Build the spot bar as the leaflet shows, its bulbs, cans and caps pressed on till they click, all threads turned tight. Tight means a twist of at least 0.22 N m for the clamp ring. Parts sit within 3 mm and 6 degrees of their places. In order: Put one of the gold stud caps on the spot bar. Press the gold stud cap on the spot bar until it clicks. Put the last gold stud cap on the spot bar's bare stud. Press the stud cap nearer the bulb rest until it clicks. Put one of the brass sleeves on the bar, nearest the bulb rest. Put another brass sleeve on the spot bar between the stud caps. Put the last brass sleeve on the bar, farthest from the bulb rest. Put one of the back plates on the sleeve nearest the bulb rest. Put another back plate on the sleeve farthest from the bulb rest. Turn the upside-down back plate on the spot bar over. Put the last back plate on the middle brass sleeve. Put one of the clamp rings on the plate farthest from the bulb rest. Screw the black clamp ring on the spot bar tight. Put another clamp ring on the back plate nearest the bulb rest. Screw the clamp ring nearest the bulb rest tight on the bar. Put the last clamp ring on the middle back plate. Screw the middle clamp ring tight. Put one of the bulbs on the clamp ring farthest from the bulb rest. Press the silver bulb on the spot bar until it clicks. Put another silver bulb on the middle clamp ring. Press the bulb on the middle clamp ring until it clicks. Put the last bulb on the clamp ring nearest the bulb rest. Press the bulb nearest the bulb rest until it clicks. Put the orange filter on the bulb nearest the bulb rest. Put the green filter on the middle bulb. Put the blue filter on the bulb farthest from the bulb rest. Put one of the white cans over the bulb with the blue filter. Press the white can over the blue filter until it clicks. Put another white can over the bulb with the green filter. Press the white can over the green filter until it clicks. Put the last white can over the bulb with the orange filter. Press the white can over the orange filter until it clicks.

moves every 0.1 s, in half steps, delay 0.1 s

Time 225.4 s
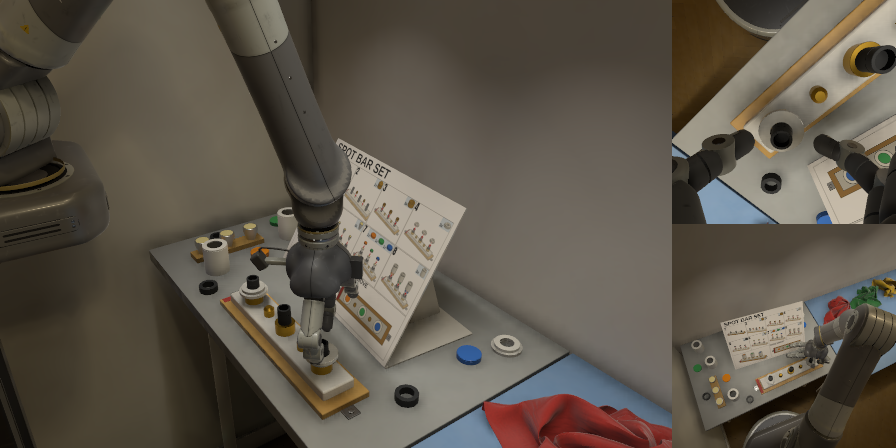C526 R489644435500600500519500598060t500458667i530622660m500541670r470624657e448486428

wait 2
Rt500498501m500501500
Rt500489506m500509505
Rt500472511m500526509
Rt500461510m500535509
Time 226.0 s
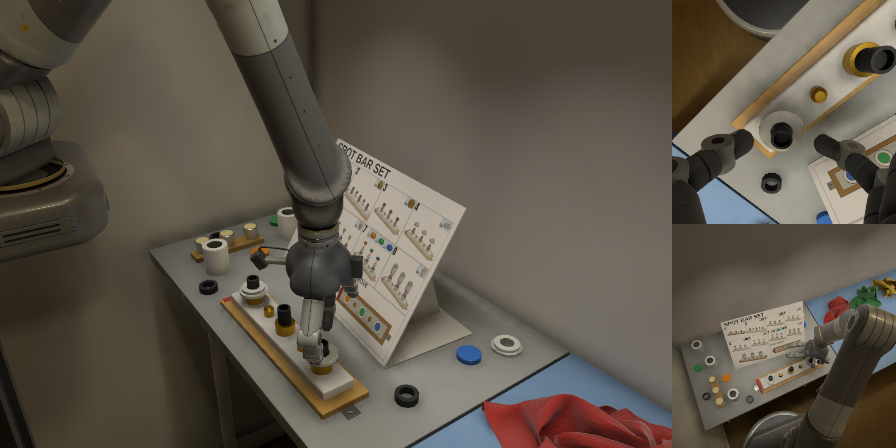C526 R489644435499600500519500598065t500455669i530622659m500543671r470624657e448485428

Rt500461503m500539503
hold
hold
Rt500495498m500503499
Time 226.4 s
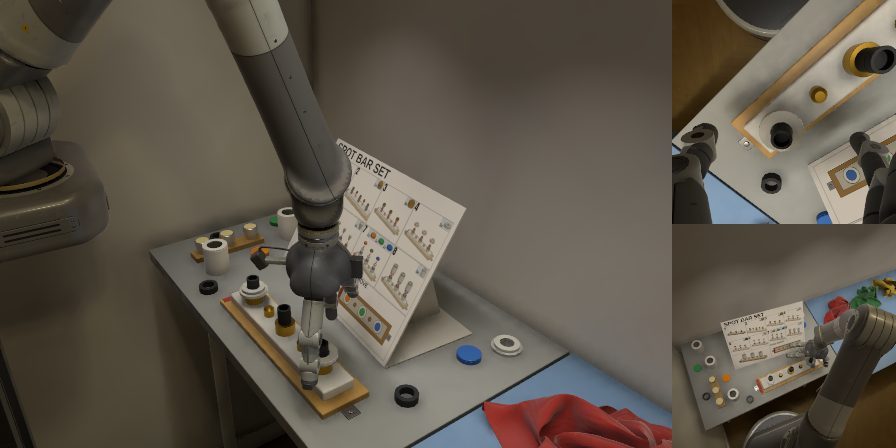C526 R489644435499600500519500598152t500412677i530622659m500587679r470624657e448485428

hold
R500498500t500504500i500503497m500494500
R500498500501498498500t500511500m500488500
R500498500502496493500t500511500m500489500
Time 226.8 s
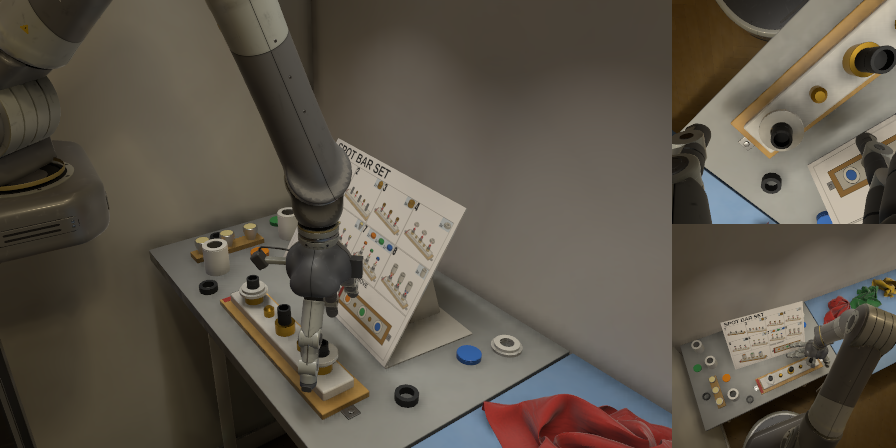C526 R489644435499600500519500598152t500410676i530622660m500589678r470624657e448485428

R498496501501494489500t500510499m500490499
R498492499502492485500t500507499m500490499
R498490499503490480500t500507500m500489500
R498490499503488476500t500506500m500488500
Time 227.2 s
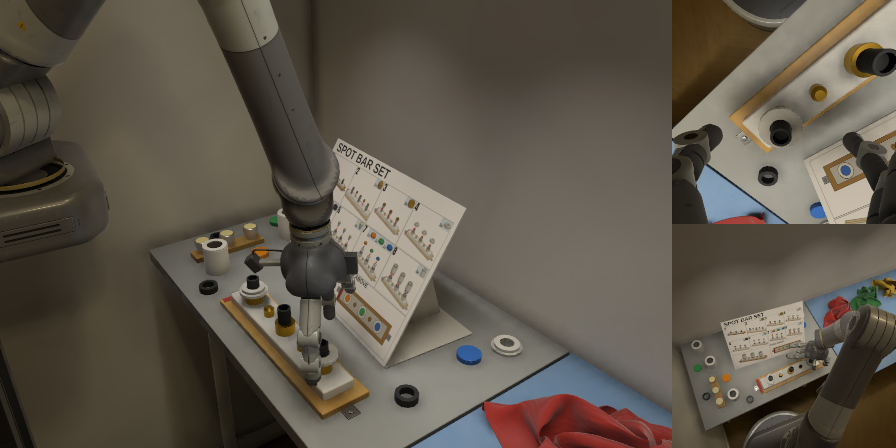C526 R489643435507600501515498599128t500422676i530621660m500573678r470624657e446483428

R496488499505488474500t500507500m500488500
R496488499508486471500t500507500m500488500
R496488499509486468500t500508500m500488500
R495488497511486466500t500508500m500488500
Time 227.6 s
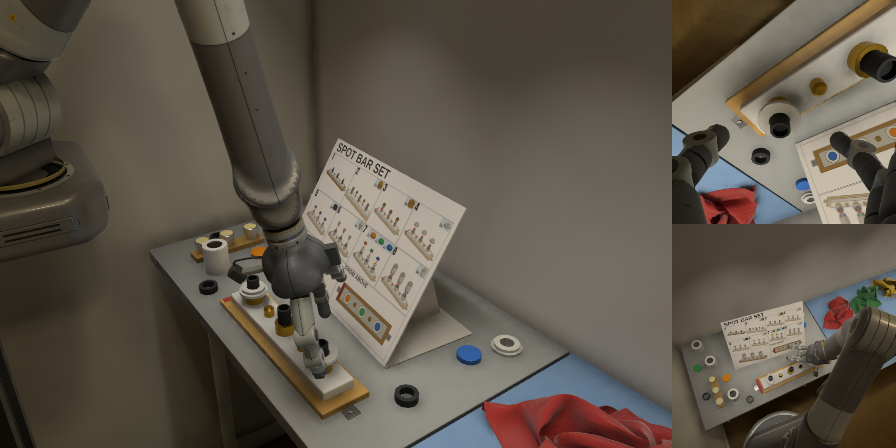C526 R489640436526596507504492600106t500430676i530621660m500559678r470624657e442479428

R497490497513484465500t500509500m500489500
R496494495513480467500t500509500m500495500
R496496495516480468500t500510500m500496500
R496496495520482467500t500510500
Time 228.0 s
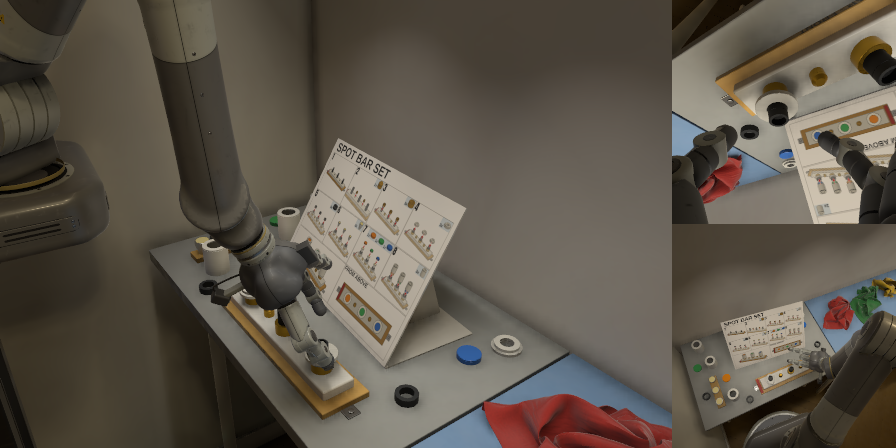C526 R488638435548586520488484598085t500439676i530621660m500547678r470624657e441481421

R498496494522484467500t500510500
R498498492523484466500t500509499e494566392
R498502492527482465500t500501499i500503497m500495499r500499501
R498506492529482463500t500500499i500504497m500499500r500501500
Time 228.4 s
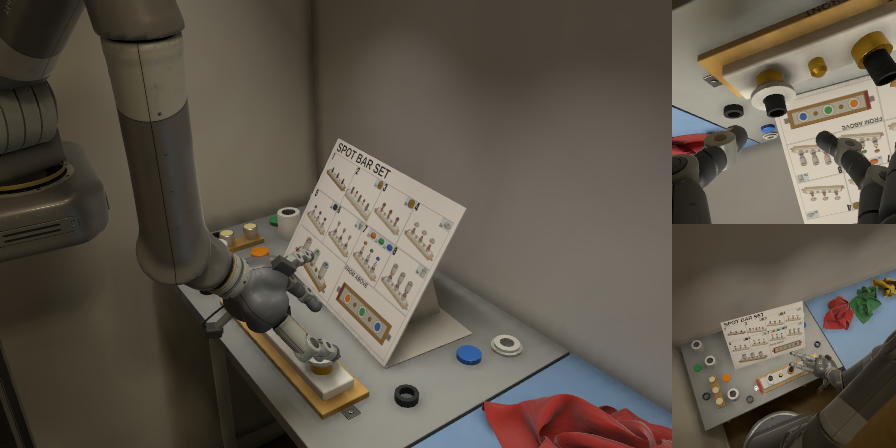C526 R488637434563567539471475592072t500450676i530621660m500545678r470624657e440492400

R498510492528480459500t500502500m500498500
R498512492525476455500i500504496m500502500
R498514492522470452500
R500516494518466453500t500502500i500501499
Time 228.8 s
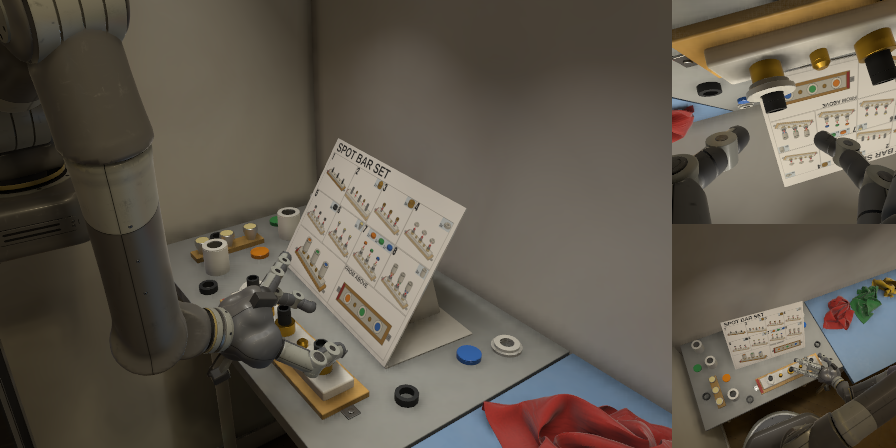C526 R488637433571536560448470580069t500451676i530624658m500543678r470625657e437514378

R501516496510464455500m500501500
R501514498505466459500
R503512497503468466500
R503508497499474473500
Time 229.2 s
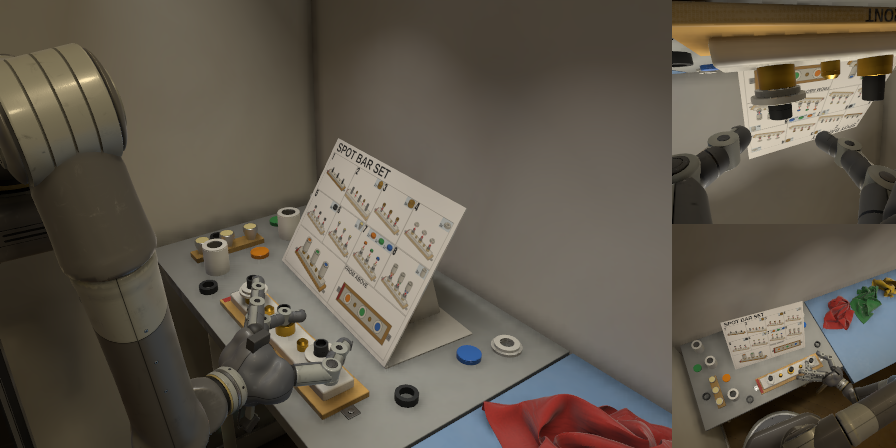C526 R487640433559508580421487560069t500453676i530625656m500544678r470624658e436536370

R504506499499482482500
R502504499499490490500
R500502500499496496500
hold
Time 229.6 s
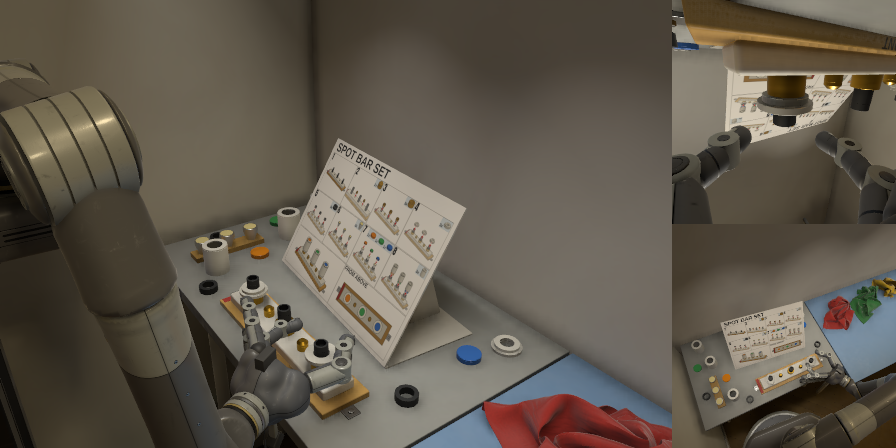C526 R487641433547500588412500547068t500453676i530625657m500544678r470624658e438544370

hold
hold
R500504500
R500510500
R501512502
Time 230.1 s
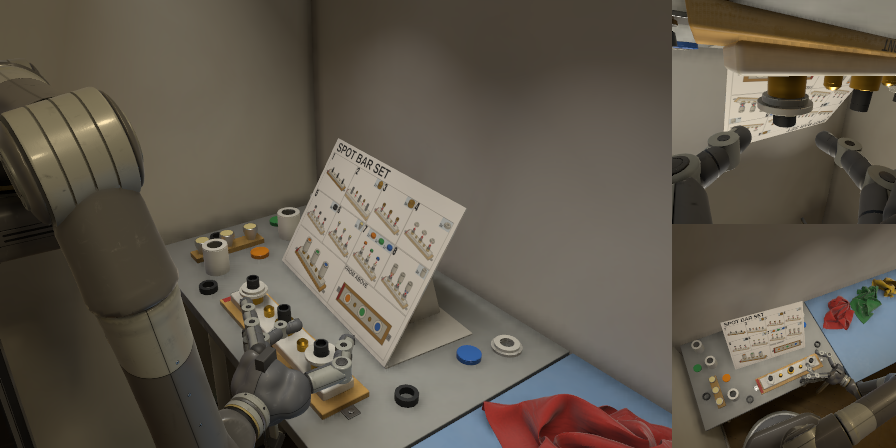C526 R487641433547500588412500547068t500453676i530625657m500544678r470624658e438544370

R501512502
R500510500
R500510500
R500512500
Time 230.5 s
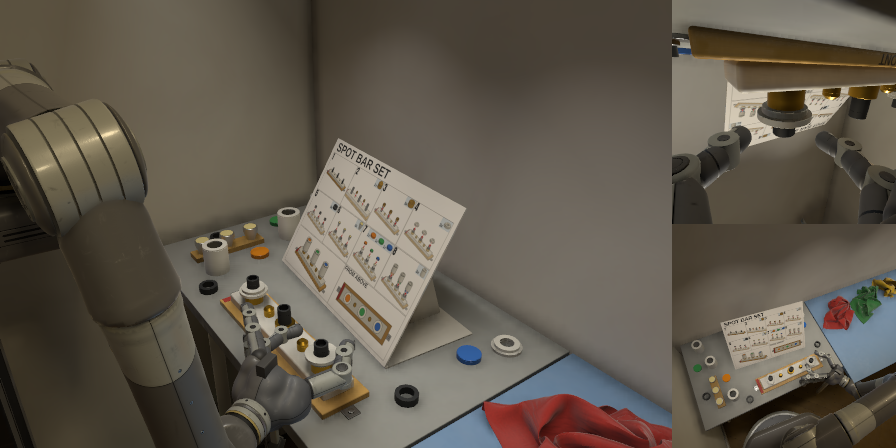C526 R487644433547500588412500547068t500453676i530625657m500544678r470624658e439547370

R500512500t500503500m500498500r500501499
R500510500i500499501m500496500r500500499
R500510500m500498500r500501499
R500512500t500503500m500496500r500501499
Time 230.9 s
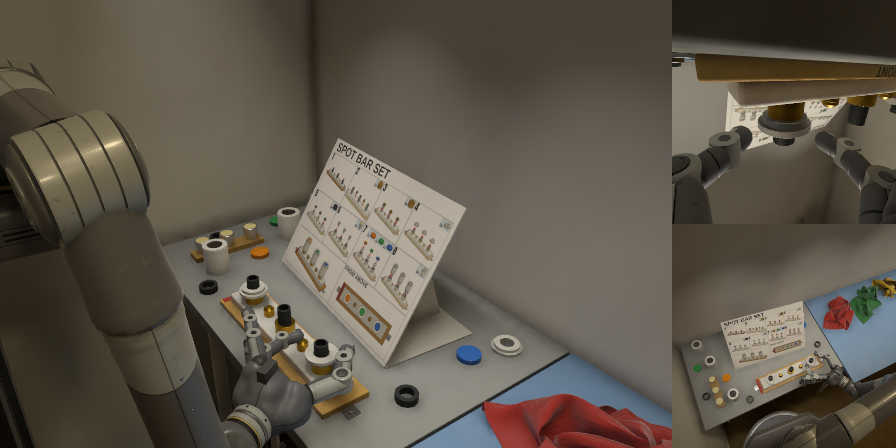C526 R488647433547500588412500547066t500454676i530625657m500543678r470623659e439549370

R500512500t500501500m500500501r500505496
R500510500r500504496
R500510500i500501499m500501500r500502498
R500512500
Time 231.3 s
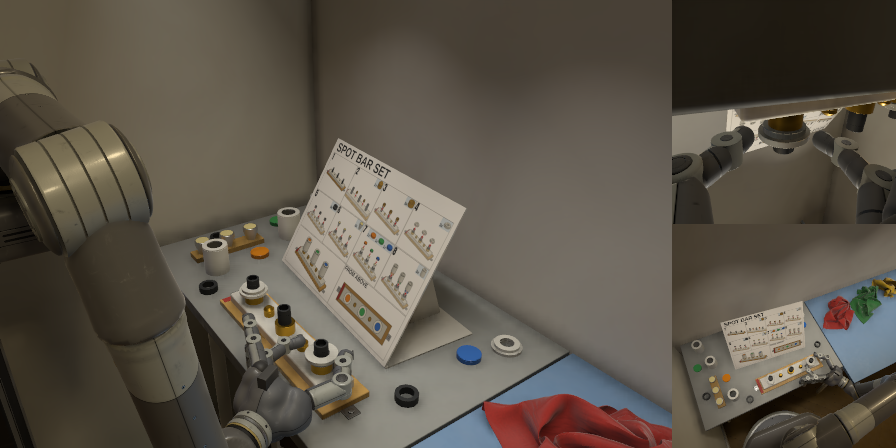C526 R488649432547500588412500547063t500456676i530624657m500542678r470624658e439552370

R500510500
hold
hold
Rt500501500m500499500
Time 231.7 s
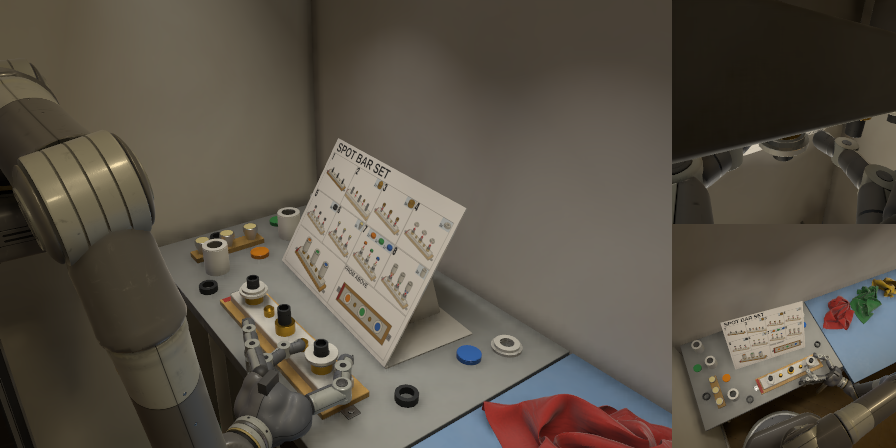C526 R488651432547500588412500547063t500456676i530625657m500542678r470624657e439553370

Rt500505500m500495500
hold
Rt500505500m500495500
Rt500505500m500495500
Rt500505500m500495500
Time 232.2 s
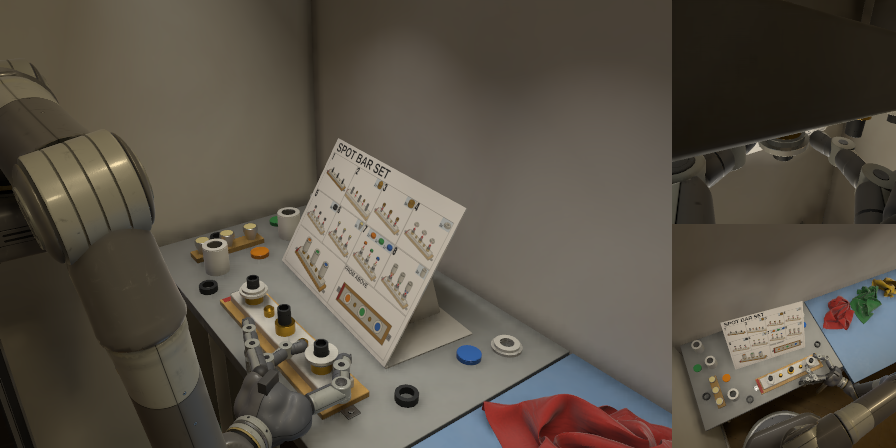C526 R488651432547500588412500547054t500460676i530625657m500537678r470624657e439553370

Rt500501500m500499500
Rt500503499i500497503m500494498r500498502
Rt500506498i500493506m500489497r500493506
Ri500493506
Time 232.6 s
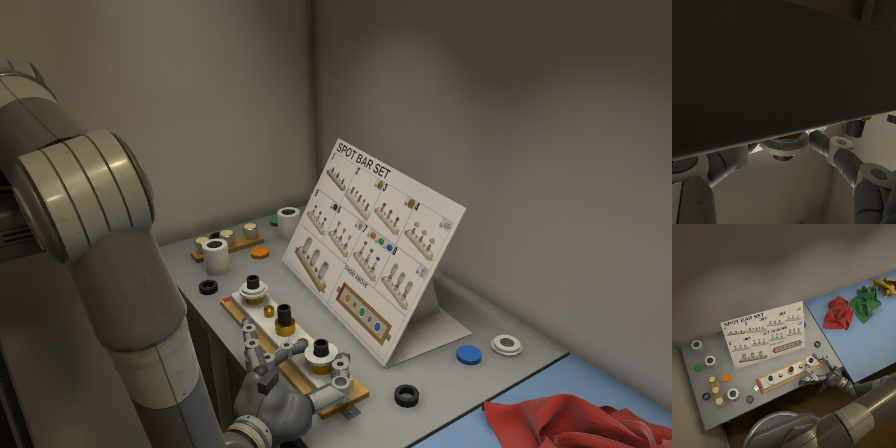C526 R488651432547500588412500547051t500462676i530625657m500536678r470624657e439553370

Rt500507499i500492506m500489498r500492506
Ri500492506r500492506
Ri500492506r500492506
Ri500492505r500492505
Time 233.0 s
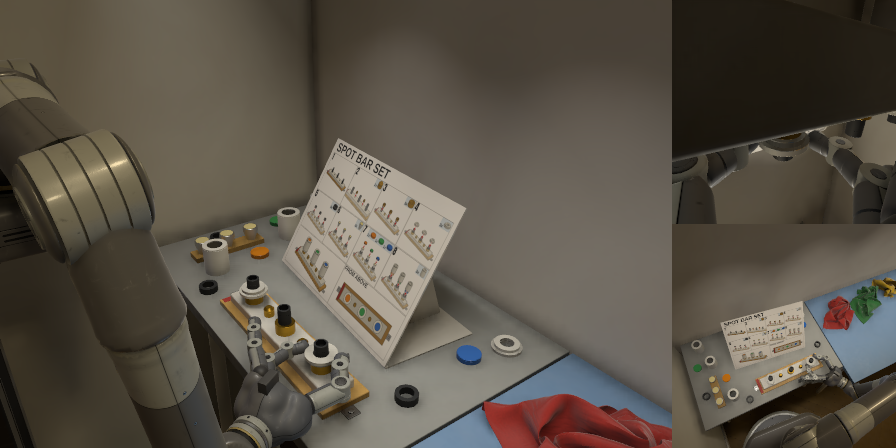C526 R488651433547500588412500547048t500463675i530615664m500535678r470615665e439553370

Ri500492505r500492505
R500496500i500492505r500492505
R500492500i500492505r500492505
R500488500i500492504r500493504
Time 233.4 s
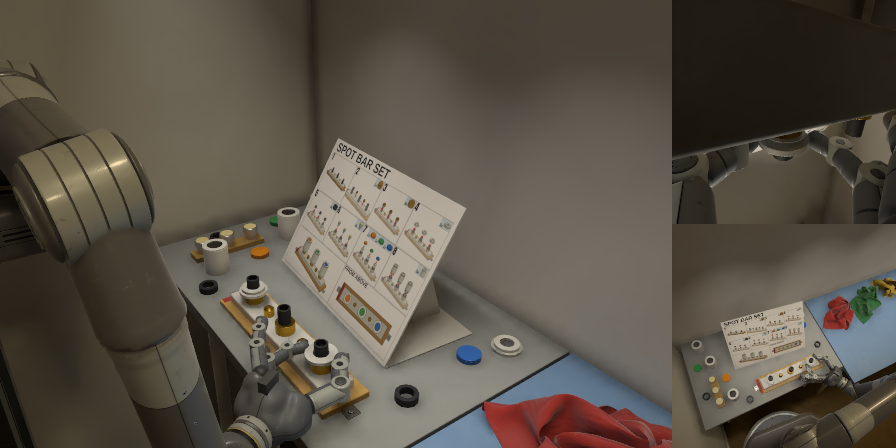C526 R488651432547500588412500547048t500463676i530606671m500535678r470605671e439553370

R500484500
R499482502
R499482502i500496502r500498500
R500480500
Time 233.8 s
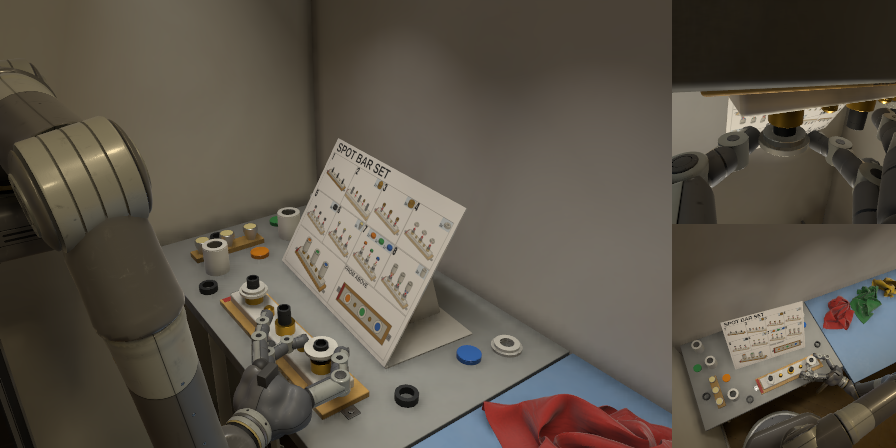C526 R487648433547500588412500547048t500463676i530598675m500535678r470599675e439550370

R500480500i500497501r500498501
R500480500r500497501
R500480500t500507499m500490498
R500482500
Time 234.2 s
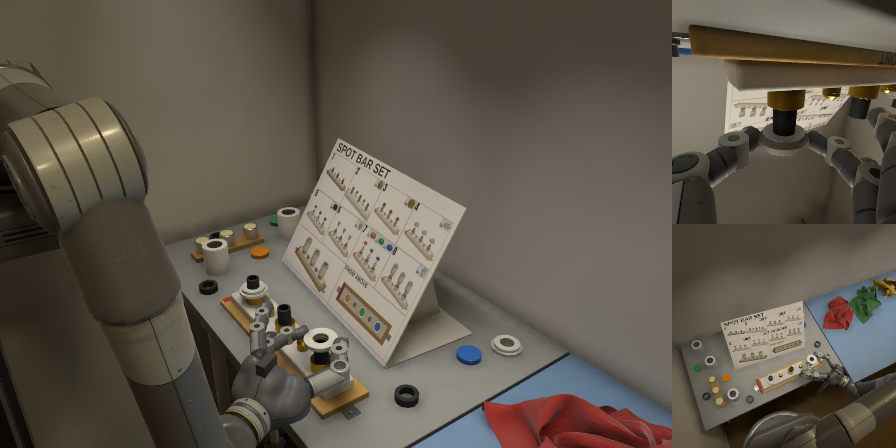C526 R488643433547500588412500547046t500464676i530594676m500533678r470596676e439545370

R500484500
R500488500
R500492500
hold
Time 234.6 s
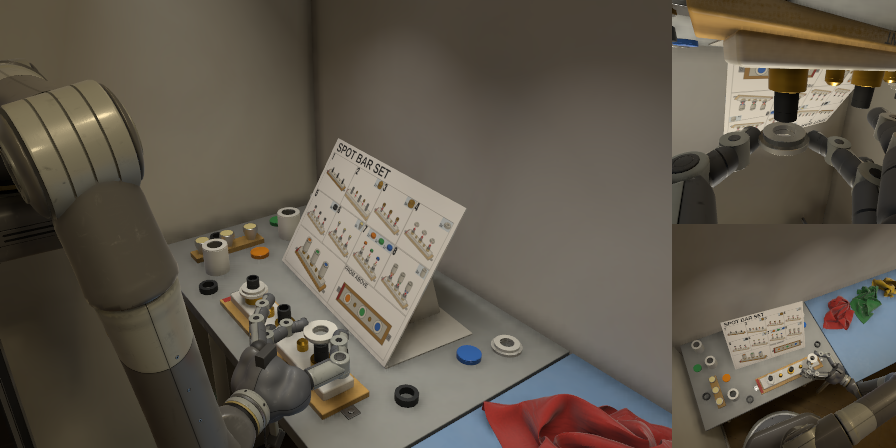C526 R488640433547500588412500547046t500464676i530594676m500533678r470594676e439542370

hold
hold
R500496500
R501492502
R501484502502500501500
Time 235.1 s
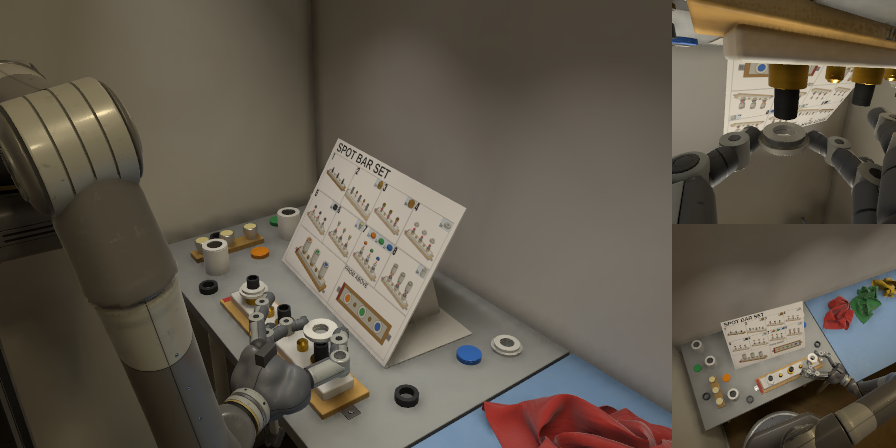C526 R488639433547500588412500547046t500464676i530594676m500533678r470594676e438541370

R498476501504500507500
R499468498509500516500
R500464500514500527500
R500466500520500540500
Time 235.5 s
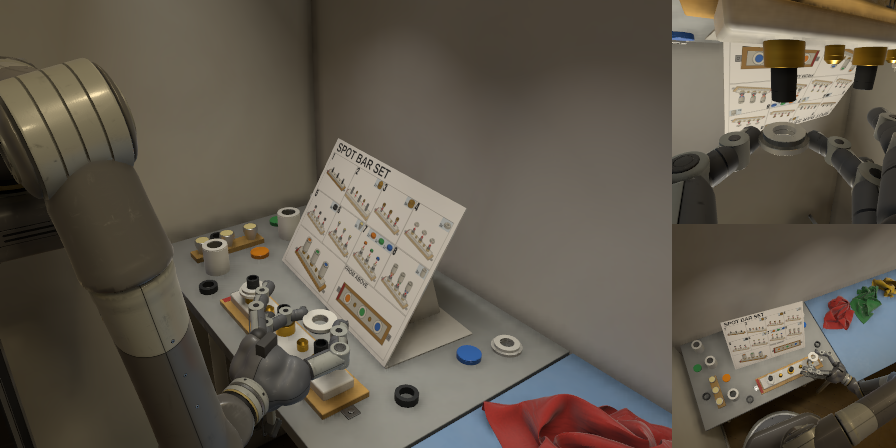C526 R488634433547500588412493547046t500464676i530594676m500533678r470594676e438537370

R500472500527500550500
R500480500532500561500
R500486500537500569500
R500494500540500574500
